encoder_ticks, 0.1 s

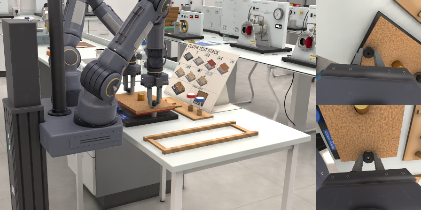R joints -23 41 11 109 -34 46 -29, 382 -6 88, 1 1 -100, 100 -2 1, 31. L joints 6 23 4 120 -34 41 48, 381 239 88, 0 0 -100, 42 -91 0, 31. Torso joints 526. Base. Camera -478 -1538 593, 48 83 -28, 87 -49 2
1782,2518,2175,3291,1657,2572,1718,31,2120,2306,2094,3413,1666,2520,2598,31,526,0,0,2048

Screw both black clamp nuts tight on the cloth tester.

1723,2514,2097,3290,1725,2552,1988,19,2173,2307,2155,3413,1636,2530,2306,19,526,0,0,2048
